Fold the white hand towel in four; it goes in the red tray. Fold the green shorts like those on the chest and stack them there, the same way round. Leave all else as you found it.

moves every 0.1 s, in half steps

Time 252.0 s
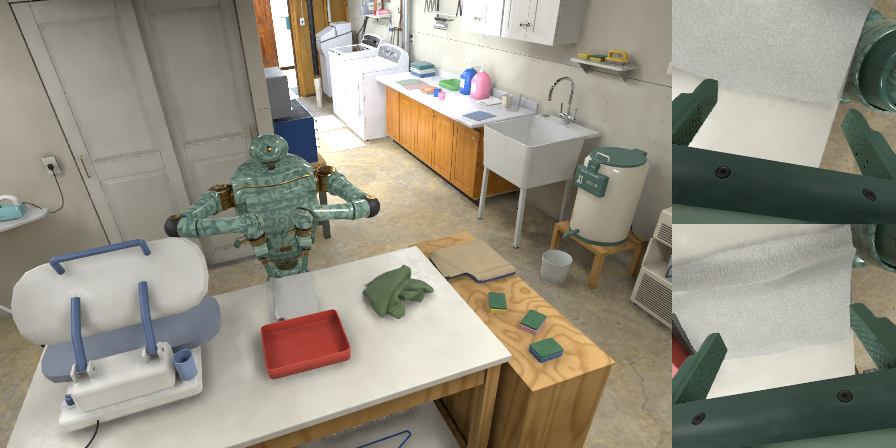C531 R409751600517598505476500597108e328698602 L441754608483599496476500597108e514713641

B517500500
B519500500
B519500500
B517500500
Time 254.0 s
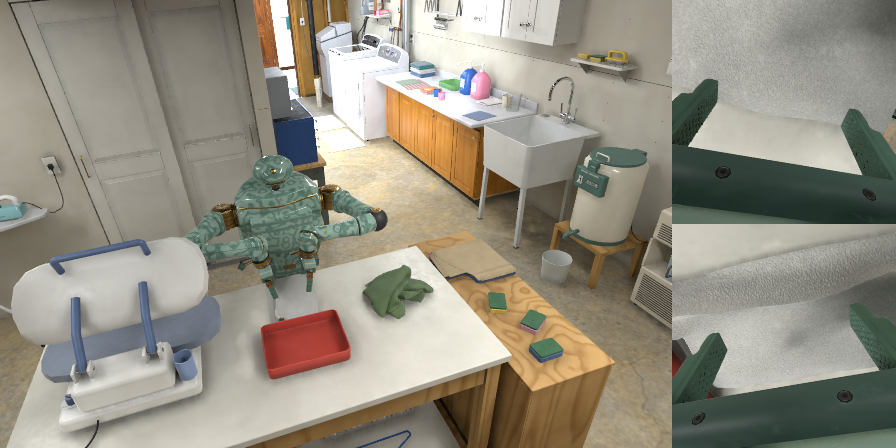C531 R412771589517598505475499597108e331717586 L443773597483599497476499597108e520720626

R500538502e500546484 L500536502e506522487
R500526502498500500500e500540486 L500526502e506514489
R500508502e501520492 L499508504498500500500e503498494
Le500494498
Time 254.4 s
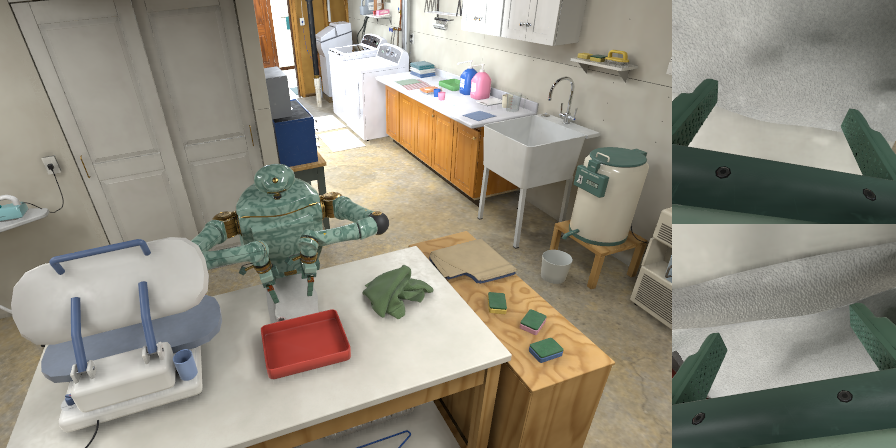C531 R412775589517598505475500597108e331725583 L443778598483599496476500597108e521723624

hold
hold
hold
R504502503 L502504500
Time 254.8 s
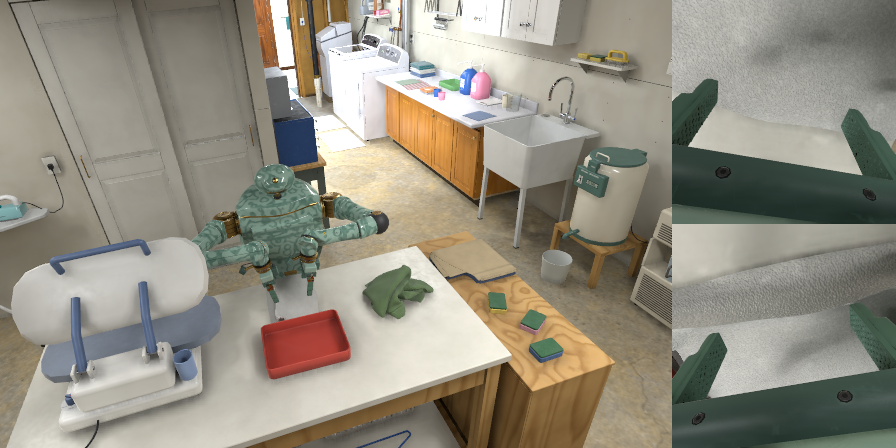C531 R412775589517598505476500597108e331725583 L443778598483599496476500597108e521722624

R509506505 L504508501
R513510506 L504512499
R515514506 L504516499
R509520505 L504520501
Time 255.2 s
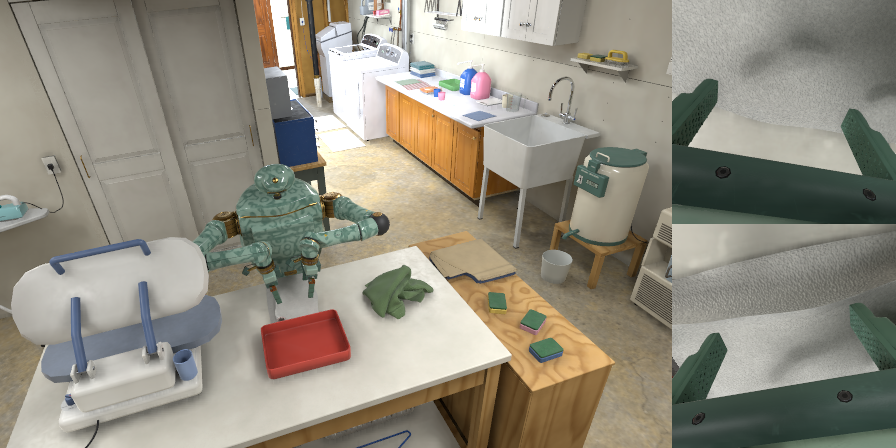C531 R415777590517599505476499597108e333726582 L444780597483599496476500597108e521724624

R506524503 L504522503
R502522502 L500522500
R498522502 L500520500
R496518501 L500516502
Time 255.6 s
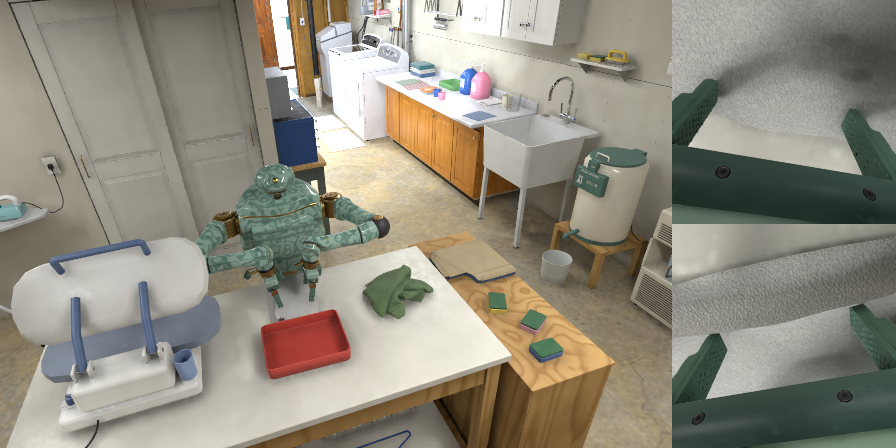C531 R415783591516599505476499597108e334729582 L444785597483599496476500597108e522727624

R498512500 L500510502
R498506500
hold
R500502502
hold
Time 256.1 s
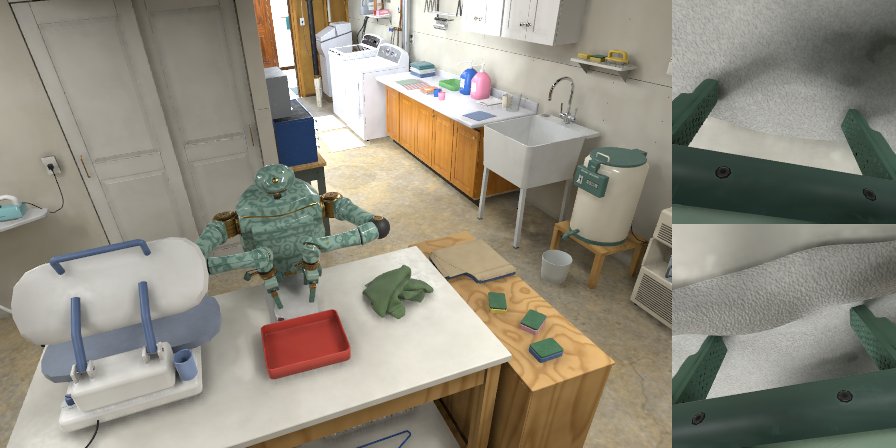C531 R415784590517598505476500597108e333730582 L444786597483599496476500597108e522728624

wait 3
L500500500
R500502500 L500504500
R500506500 L498506502
R500508502 L498508502
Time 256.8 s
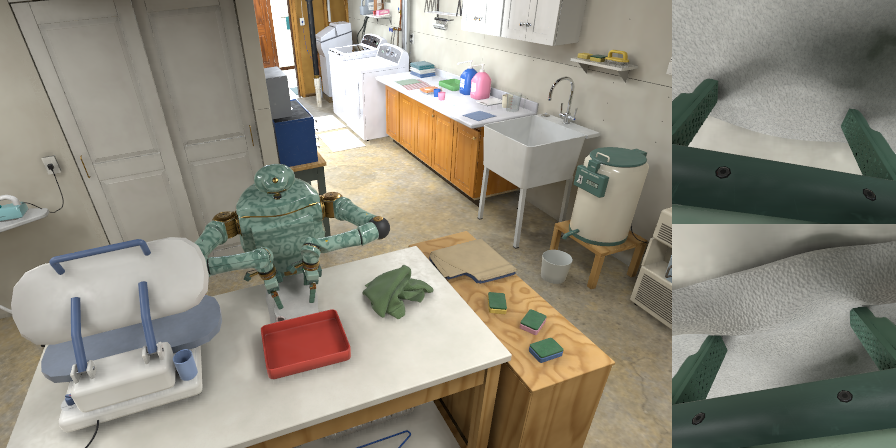C531 R415784590517599504475500597108e333731582 L444787597483599496476500597108e522729624

R500506502
R500506502 L500506500
hold
hold
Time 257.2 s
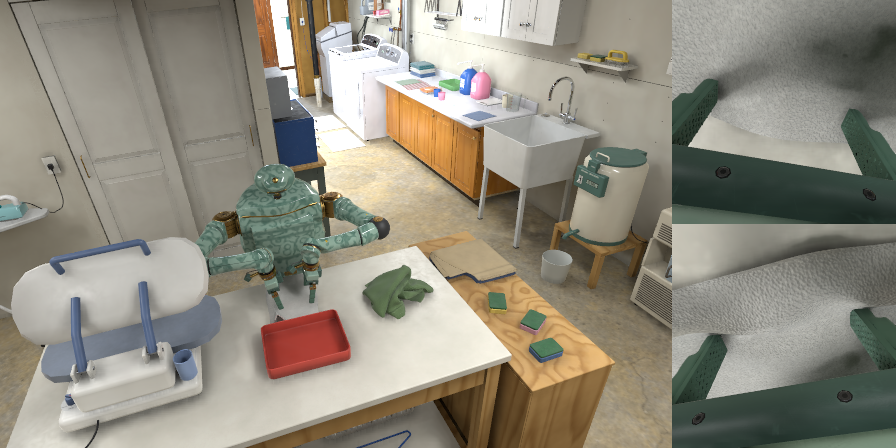C531 R415785591517598504475500597108e334731582 L444787597483598496476500597108e522729624

hold
hold
R500504500502502500490 L500506500500500500490
R500504500502502500490 L500506500500500500490
R500504502502500500491 L500504500500500500490
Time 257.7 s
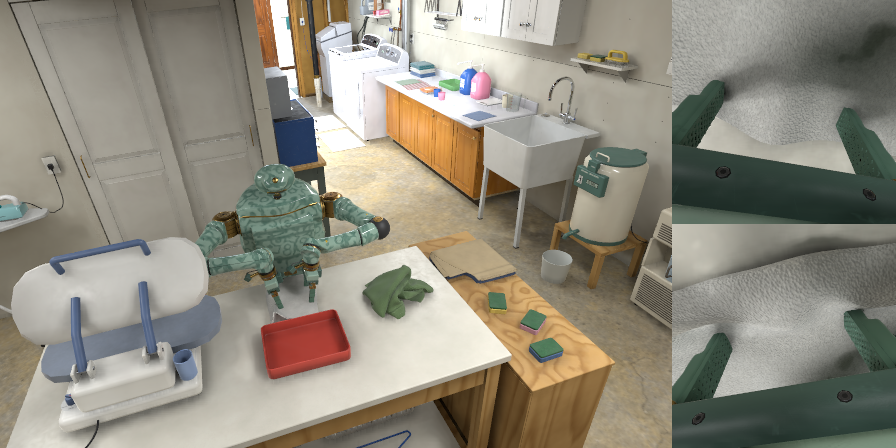C531 R415785591517598504476500597093e334731582 L444787597483598496476500597098e522729624

L500504500500500500490
R500506500500500500500
hold
L500506500
hold
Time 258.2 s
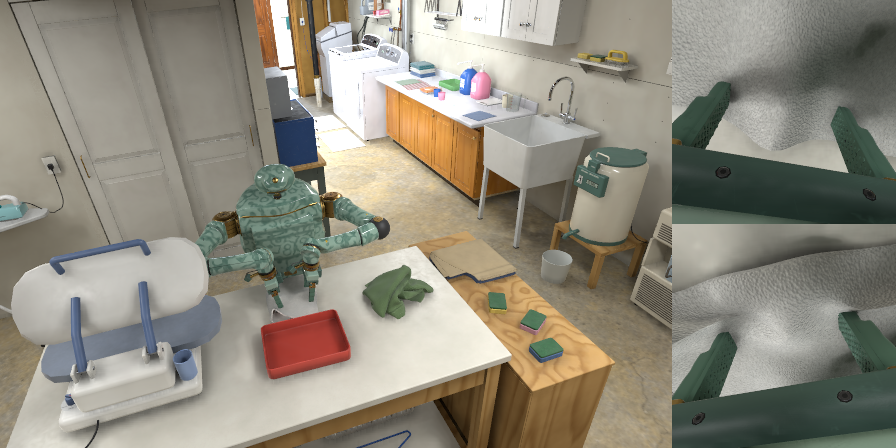C531 R415785590517598504476500597089e334731582 L444787597483598496476500597089e522729624

hold
R500504502502500500490 L500506500500500500490
R500504502502500500490 L500506500500500500490
R500506500500500500490 L500504500500500500490
R500506500500500500490 L500504500500500500490
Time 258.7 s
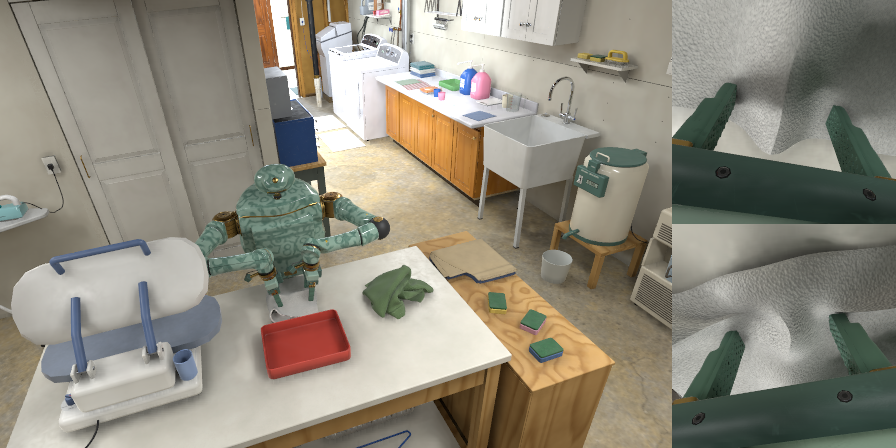C531 R415785591517598504476500597074e334731582 L444787597483598496476500597079e522729624

L500506500
hold
hold
hold
R500504502502500500490 L500506500500500498490
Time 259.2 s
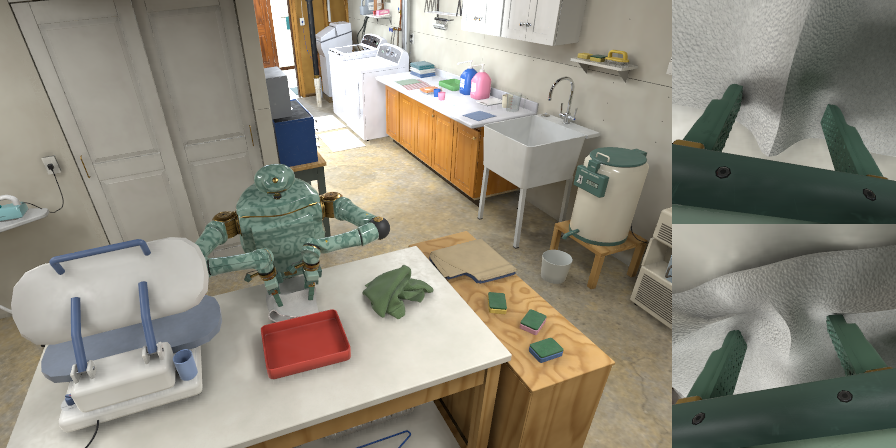C531 R415785591517598504476500597060e334731582 L444787597483598496476500597060e522729624

R500504502502500500490 L500506500500500498490
R500506502500500500490 L500504500500500500490
R500506502500500500490 L500504500500500500490
R500506500500500500497 L500506500500500500497
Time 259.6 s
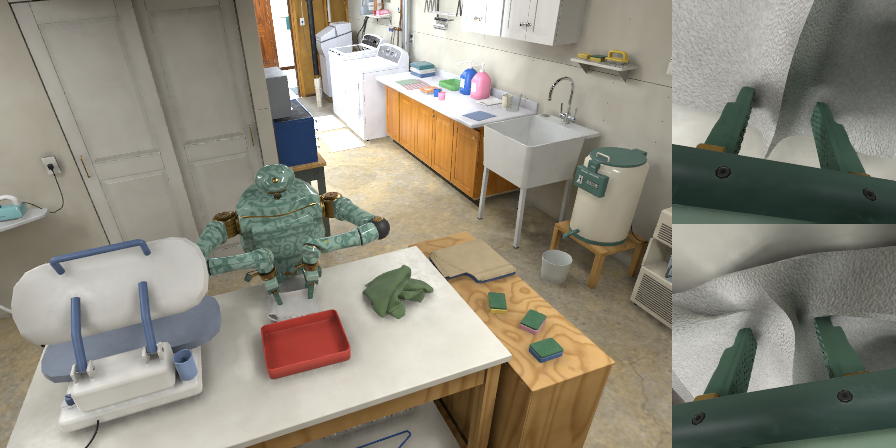C531 R415785591517598504476500597049e334731582 L444787597483599496476500597048e522729624

hold
hold
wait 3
R500504500502500500490 L500506500500500500490
R500506500502500500490 L500506500500500500490
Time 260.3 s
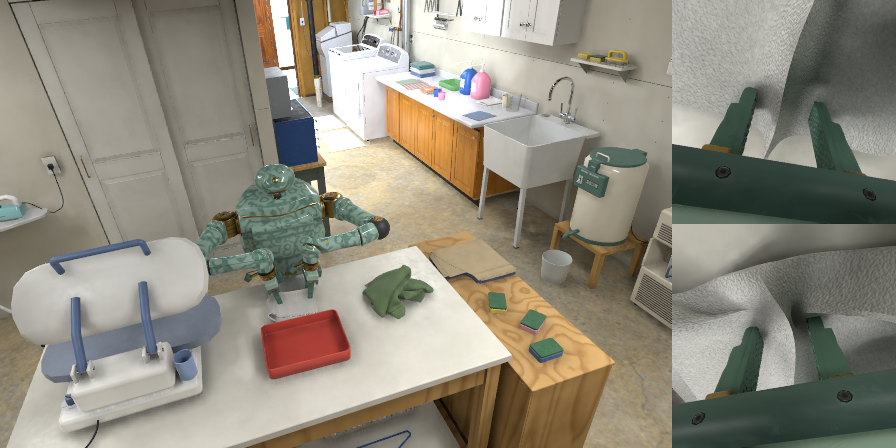C531 R415785590517598504476500597039e334731582 L444787597483598496476500597039e522729624

R500506502500500500490 L500506500500500500490
R500504502500500500490 L500506500500500500490
R500506502500500500496 L500506500500500500490
L500504500500500500496
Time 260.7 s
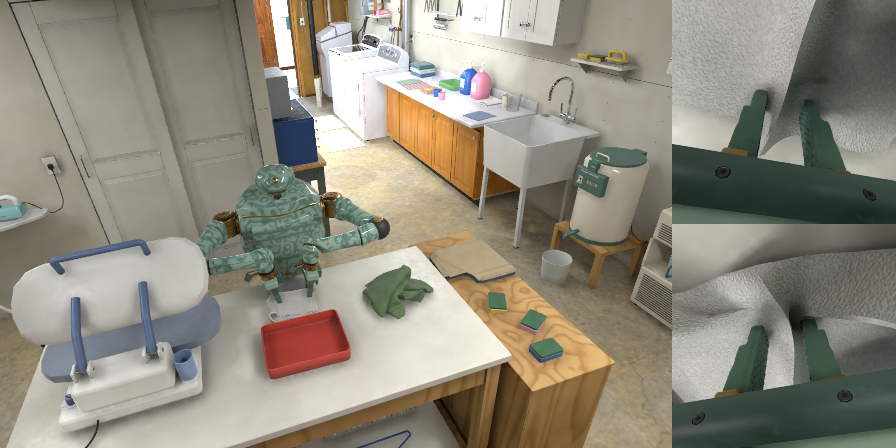C531 R415785591517598504475501597030e334731582 L444787597483598496475500597026e522729624

hold
L500506500
hold
R500500500500500500500 L500500500
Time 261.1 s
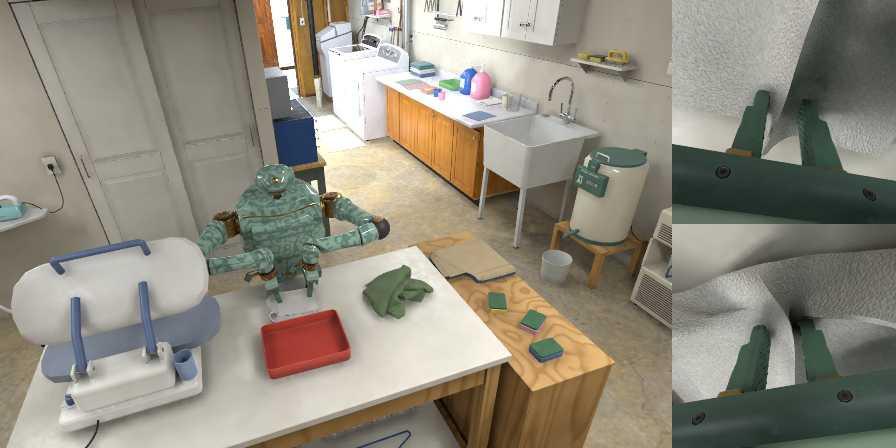C531 R415785591517598504475501597026e334731582 L444787597483598496476500597026e522729624

hold
hold
hold
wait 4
R500502502500500500490 L500502500500500500490
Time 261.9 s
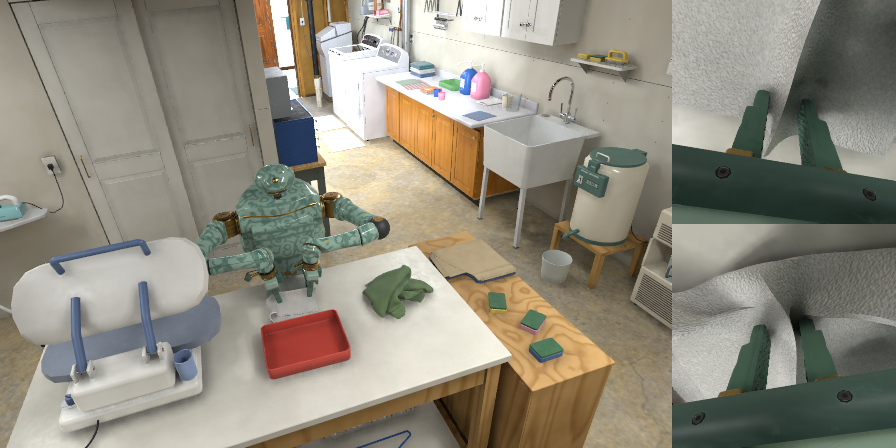C531 R415785590517598504475501597026e334731582 L444787597483598496475500597023e522729624

R500504502500500500490 L500504500500500500490
R500504500500500500490 L500504500500500500492
R500504500502500500492 L500504500500500500492
R500506502502500500494
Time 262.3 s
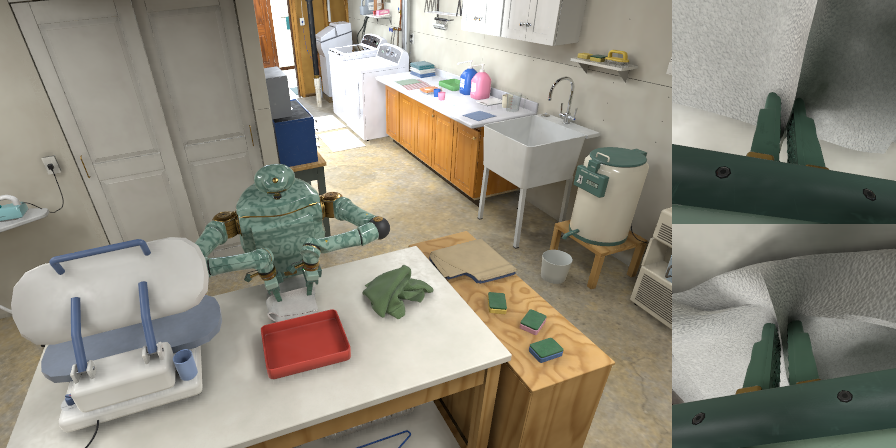C531 R415785591517598504475500597006e334731582 L444787597483598496475500597008e522729624

L498506500
hold
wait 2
R500506500500500500490
hold
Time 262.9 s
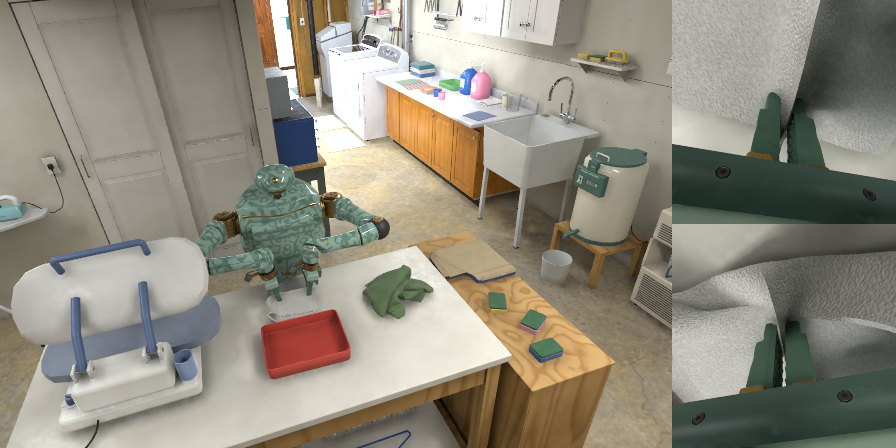C531 R415785591517598504475501597005e334731582 L444787597483598496475500597008e522729624

R500504500
hold
R500506500
hold
hold
hold
hold
hold
L500506502
hold
hold
hold
R500504500
hold
R500506500
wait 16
R500504500
hold
R500506500
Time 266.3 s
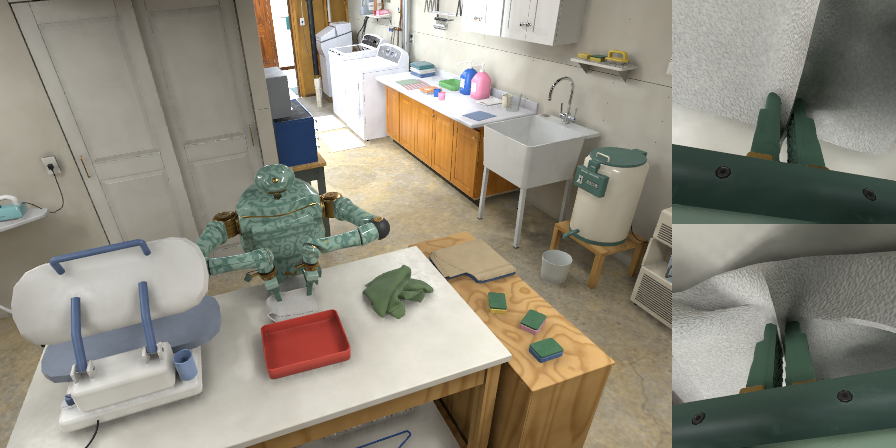C531 R415785591517598504475501597005e334731582 L444787597483598495475500597008e522729624

hold
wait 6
R500506500500500500525 L500506500500500500522
hold
hold
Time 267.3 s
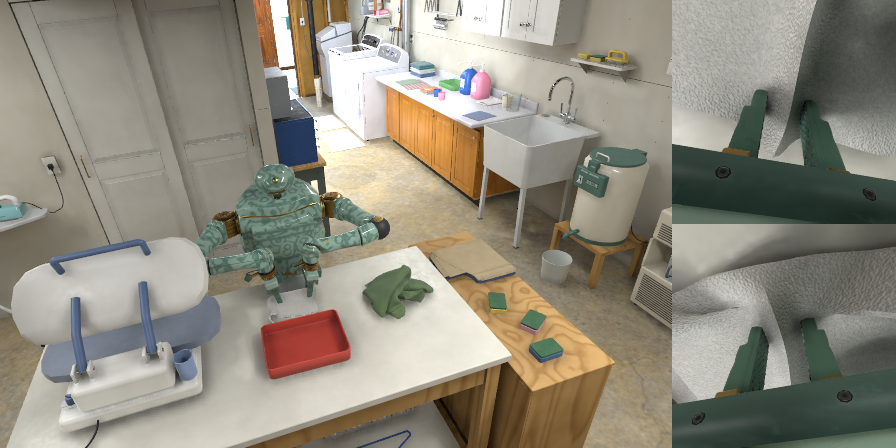C531 R415785591517598503475501597029e334731582 L444787597483598495475501597029e522729624

hold
hold
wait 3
R500504500500502500527 L500504502502500500527
L500506502
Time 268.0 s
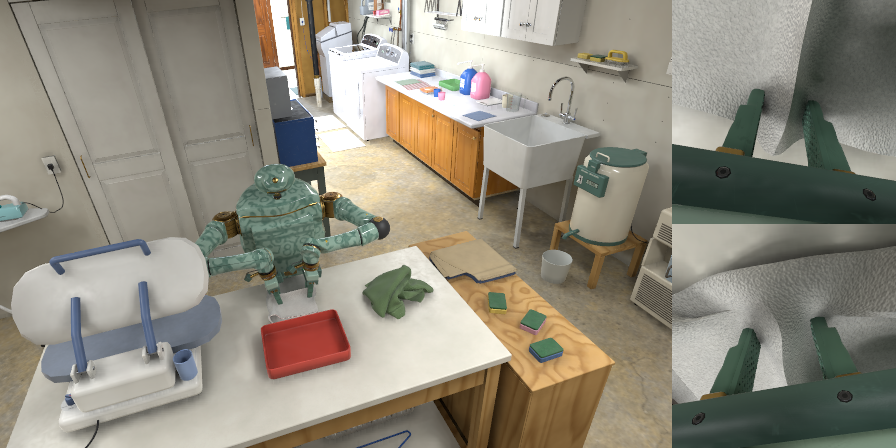C531 R415785591517598503476501597055e334731582 L444787597483598496475500597050e522729624

R500506500
R500506500502500500500
hold
hold
hold
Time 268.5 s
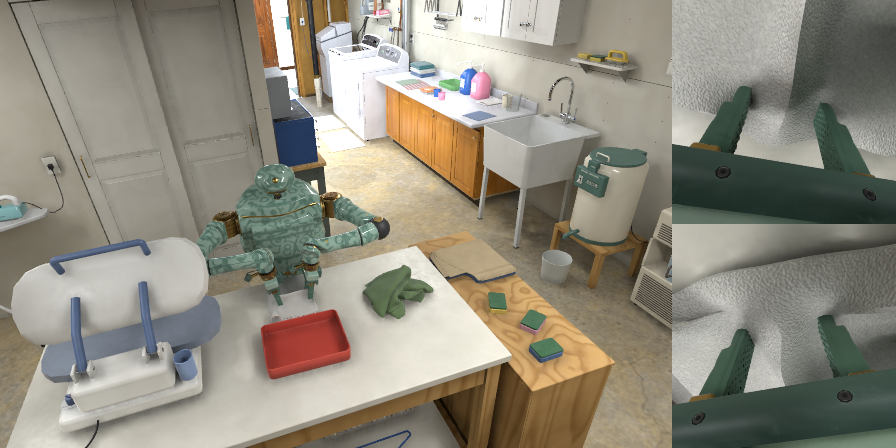C531 R415785590517598504476501597056e334731582 L444787597483598496475500597055e522729624

R500506500500500500526 L500506500500500500526
hold
hold
hold
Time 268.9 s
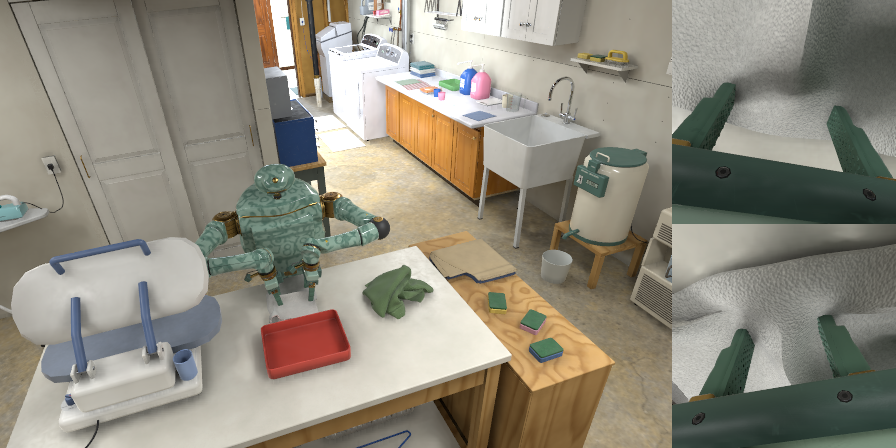C531 R415785590517598504475501597056e334731582 L444787597483598496475500597081e522729624

hold
hold
hold
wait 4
R500506500500500500528 L500506500500500500528
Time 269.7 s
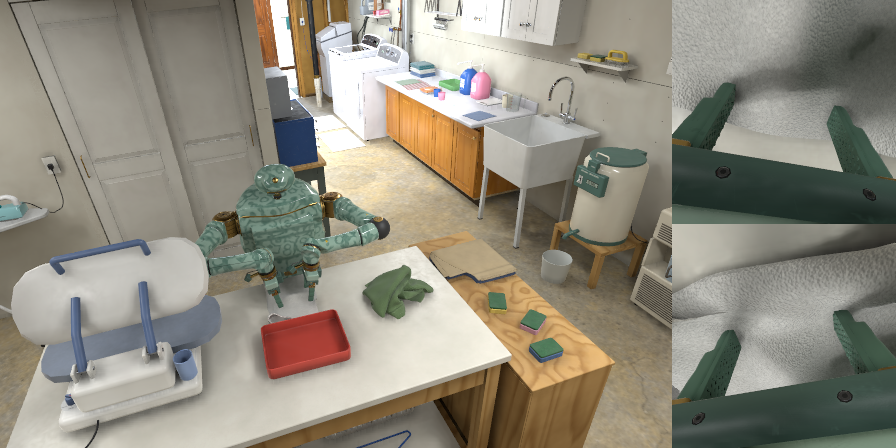C531 R415785590517598504475501597081e334731582 L444787597483598496475500597081e522729624

hold
hold
hold
R500504502
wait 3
R500506500
R500510500 L498508502
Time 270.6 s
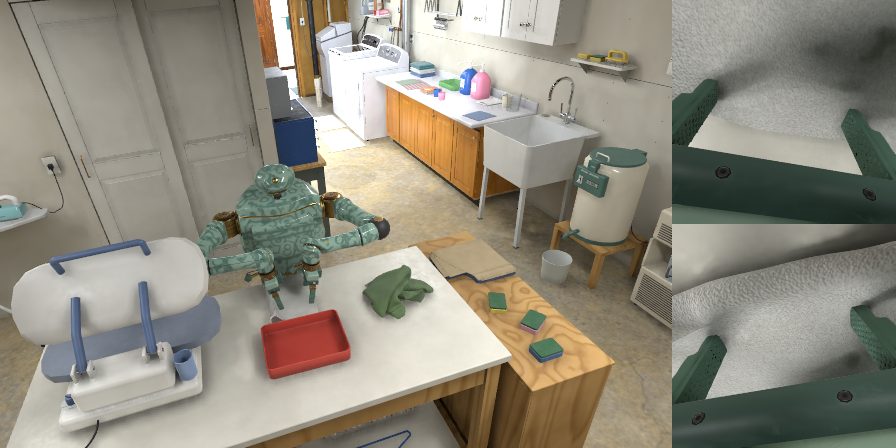C531 R415785590517598504475501597108e334731582 L444787597482598496475500597108e522729624

R500512502 L498512502
R500512502 L498514500
R500514502
hold
L500514500
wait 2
R500514500500500500490 L498514500500500498490
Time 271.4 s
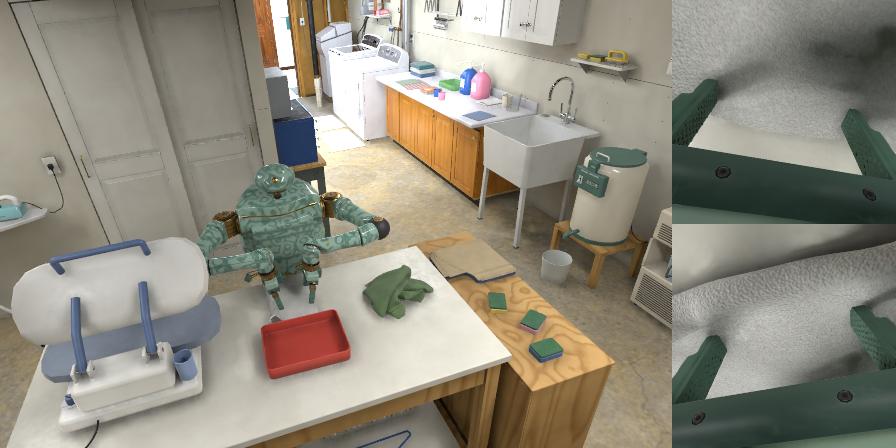C531 R415786590517598503475501597108e334731582 L444787597482598496475500597108e522729624

R500514500500500500490 L498514500500500498490
R500514500500500500490 L500514500500500500490
R500514500500500500490 L500514500500500500490
R500514500500500500490 L500514500500500500497
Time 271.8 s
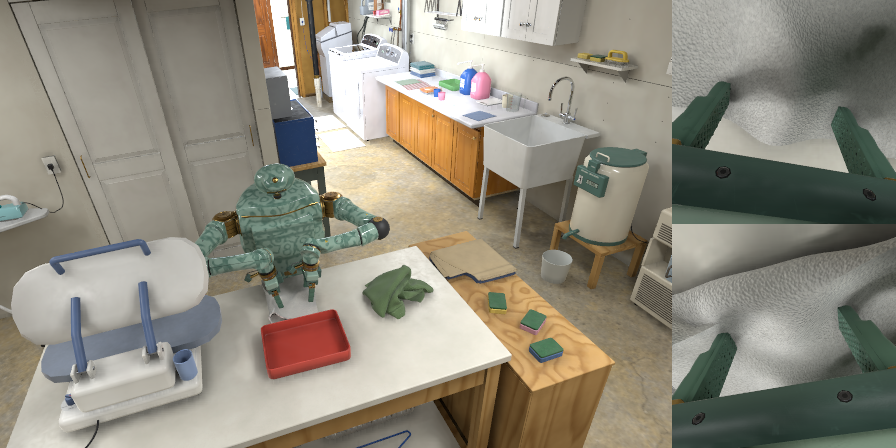C531 R415786591517598503475501597089e334731582 L444787597483598496475500597089e521729624

R500514500500500500497
hold
hold
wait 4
R500514500500500500490 L500514498500500500490
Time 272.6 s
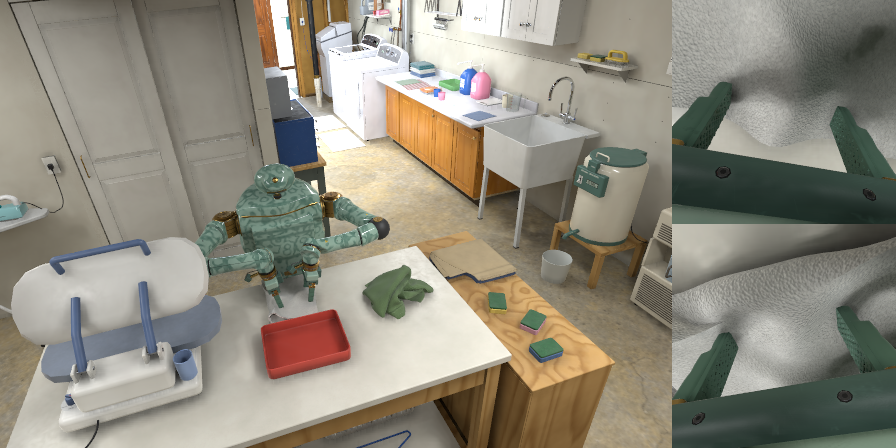C531 R415786591517598503475501597087e334731582 L444787597483598496475500597084e521729624

R500514500500500500490 L500514498500500500490
R500514498500500500490 L502514498500500498490
R500514498502502500490 L502514498500500498490
R500514498502502500494 L500514498500500500496
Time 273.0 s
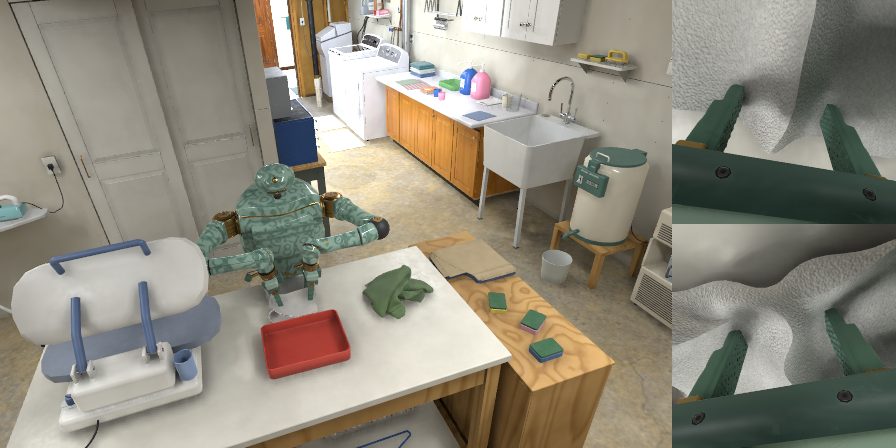C531 R415786591517598504475501597064e334731582 L444787597483598496475500597066e521729624

R500514498500500500500
L500516500
R500500498 L500500498
hold
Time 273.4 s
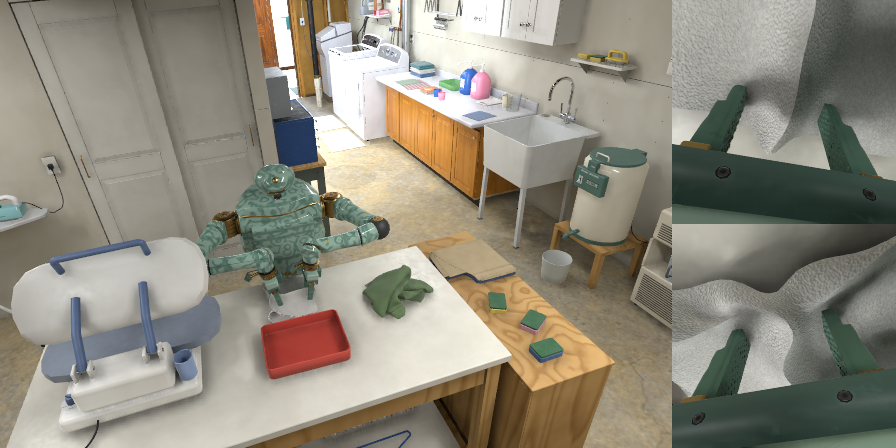C531 R415785591517598504475501597064e334731582 L444787597483598496475500597064e522729624

L500504498
R500504500
L500504500
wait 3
R500506500 L500506500
R500508500 L500510500
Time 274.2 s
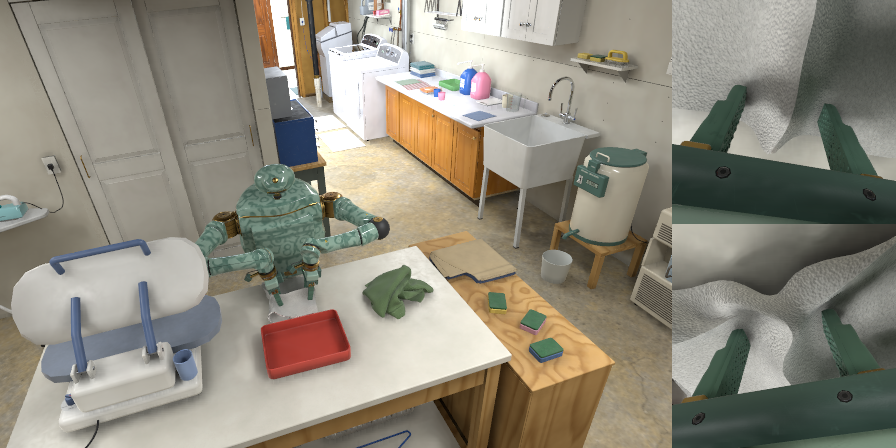C531 R415785591517598504475501597064e334731582 L444787597483598496475500597064e521729624

R502512500 L500512500
R502512500 L500512500
R500512500 L498514500
R502514500
L500514500
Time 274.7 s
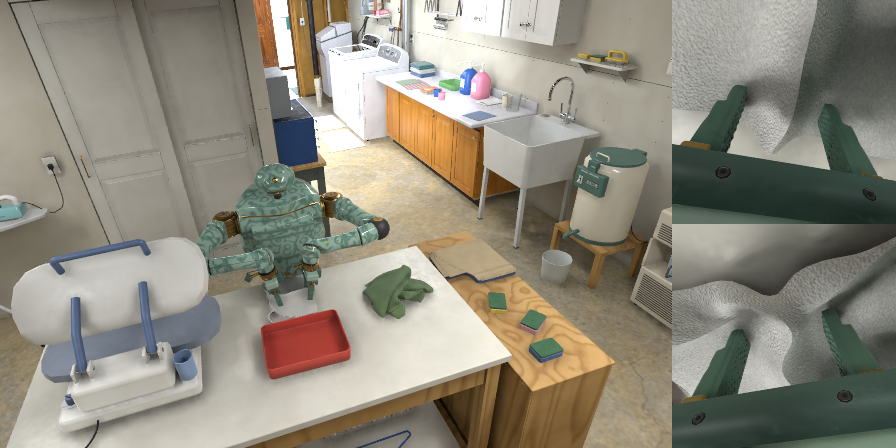C531 R415786591517598503475501597064e334731582 L444787597483598496475500597064e521729624

hold
R502514500
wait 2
R500514500502500500490 L498514500500500500490
R500512500502500500490 L500514500500500500490
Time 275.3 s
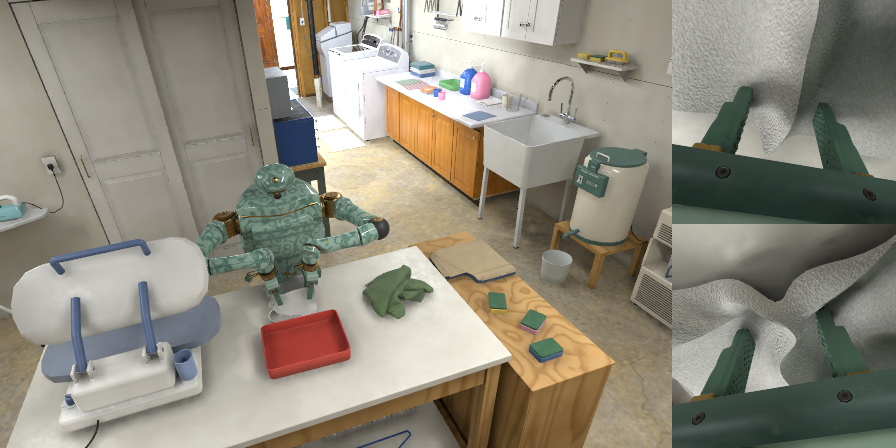C531 R415786591517598504475501597054e334731582 L444787597483598495475500597054e521729624

R500512500502500500490 L500512498500500500490
R500512500500500500490 L500512500500500500490
R500514500500500500490 L500514498500500500490
R500512500502500500490 L500514498500500500490
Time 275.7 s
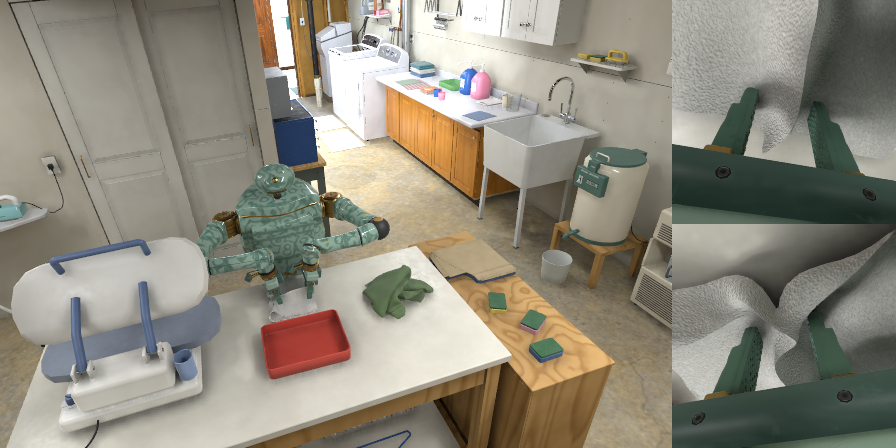C531 R415786591517598503475501597036e334731582 L443787597482598495475500597035e521729624

R500512500502502500490 L500512500500500500490
R500514498500502500490 L502512500500500498490
R500512500500500500490 L502514498500500498490
R500512500502500500490 L502514498500500500490
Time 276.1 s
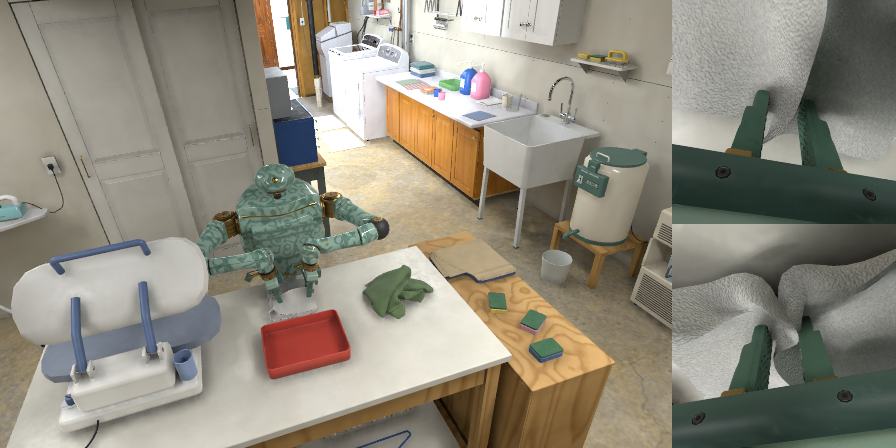C531 R416786590518598503475501597021e334731582 L443787597482598495475500597018e521729624

R500514500502500500490 L502512498500500500490
R500514500502500500490 L500514500500500500491
R500512502502500500491 L500514500500500498491
R500512502502500500492 L500512500502500498495
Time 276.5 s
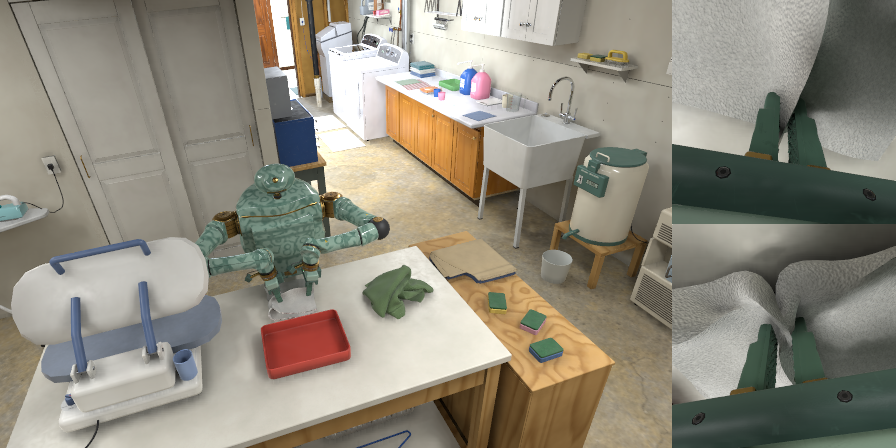C531 R416786590518598503475501597011e334731582 L444787597483598495475500597006e521729624

R498514502502500500493 L500512500502500500495
R498514502502500502495
R498514502502500502495 L500514500
hold
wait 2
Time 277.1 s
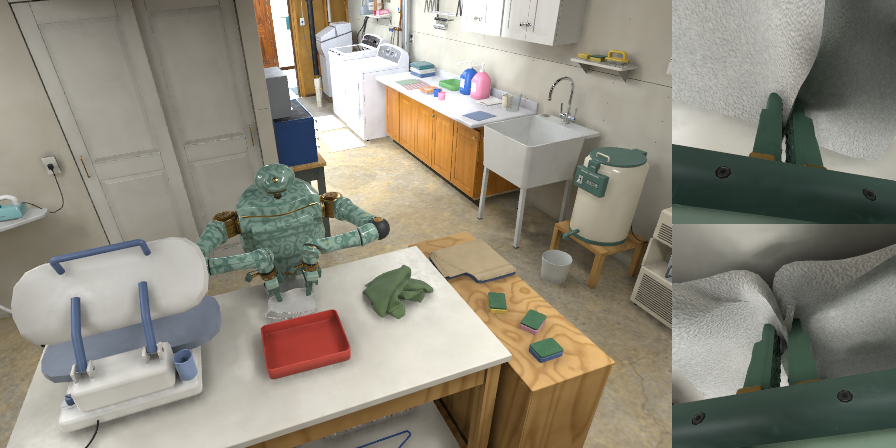C531 R416786590518598503475501597008e334731582 L444787597482598495475500597005e522730624

hold
R498506502 L502506500
R498498502 L502498500500502498500
R496486499504500503500 L502488500
R496472501 L502476502
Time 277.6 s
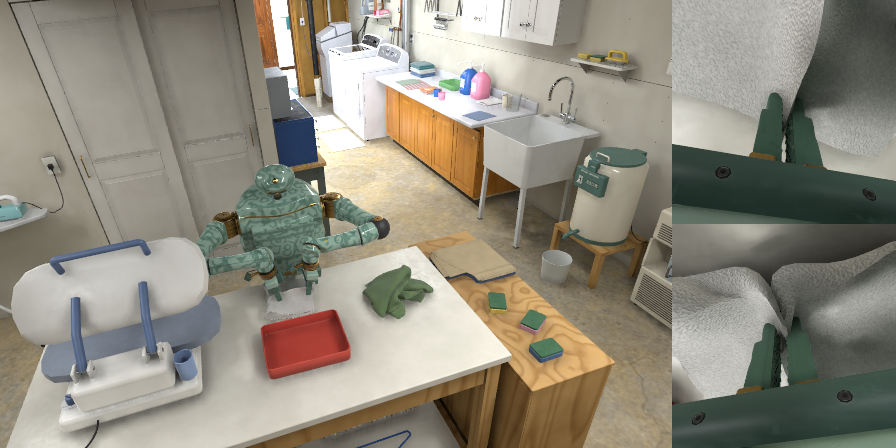C531 R415783590517598505476499597007e334731582 L444786597483598496476500597005e521728624

R498466502 L502468502500500498500
R498466500 L502466502
R498466498 L500468500
R500466500 L500468500
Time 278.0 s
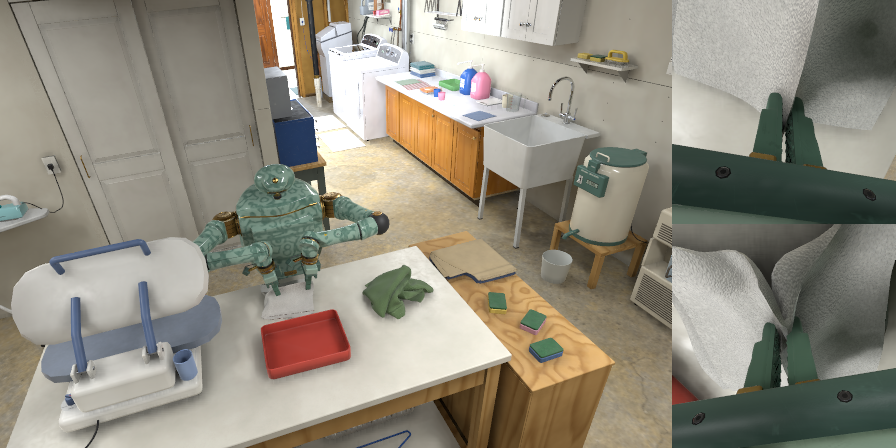C531 R415776590517598505476500597007e334726582 L444778597483599496475500597005e521723624

R500466500 L500466500
R500466500 L500466500
R500466498 L500466500
R500466498 L500466498
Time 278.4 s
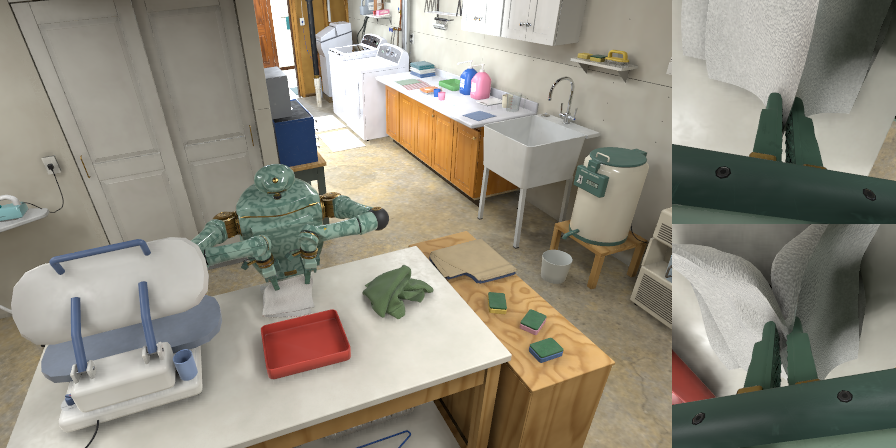C531 R415769590517598505476499597007e334722582 L444771597483598496475500597005e521718625

R501466496 L500466498
R501466496 L500468498
R501466496 L500466498
R501468496 L500466498
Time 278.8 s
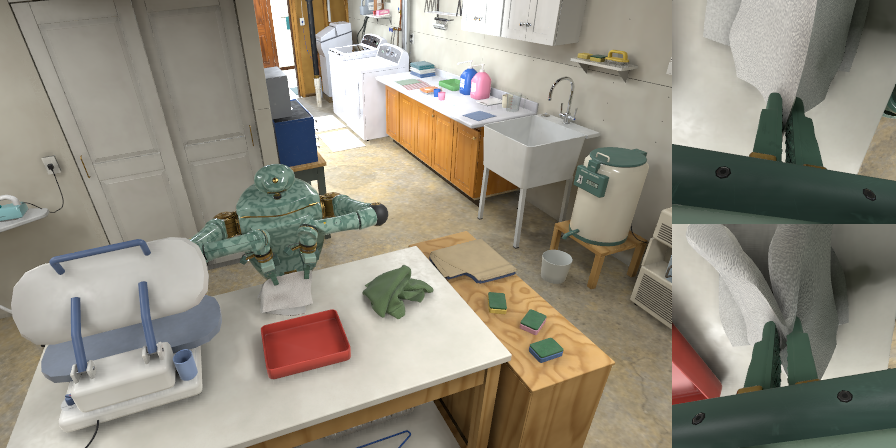C531 R415761589517598505475499597007e334718583 L444764596483599496475500597005e520713626

R500466498 L503466496
R501468496 L501468496
R501474496 L500472498
R500482498 L500482500
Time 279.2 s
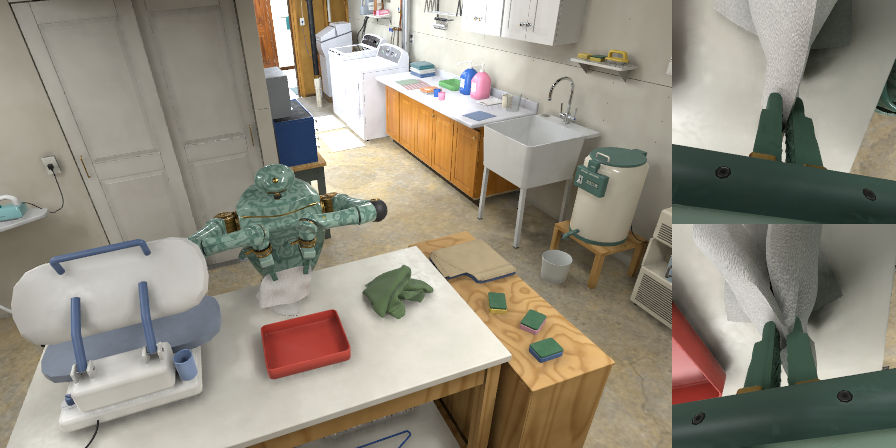C531 R416755588517598505475499597007e335714583 L444758595483599496475500597005e520709627

R500490500 L502490500
R500496500
hold
L500500500
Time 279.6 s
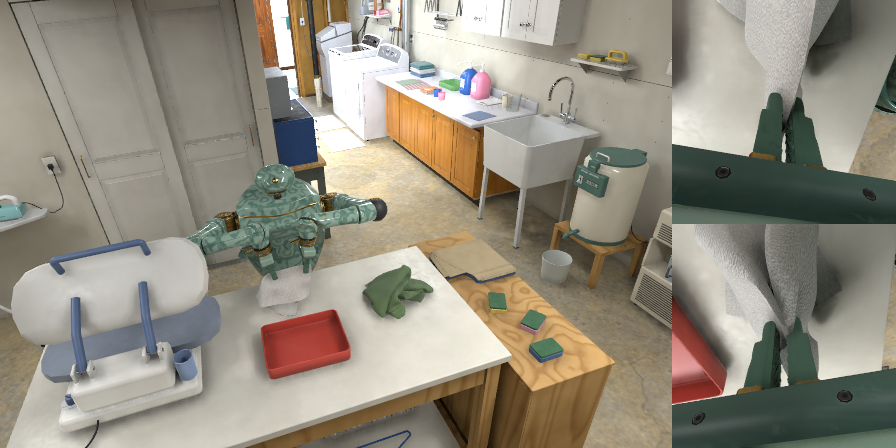C531 R416755588517598505475499597007e335714584 L444757595483599496475500597005e520708627

hold
hold
hold
hold
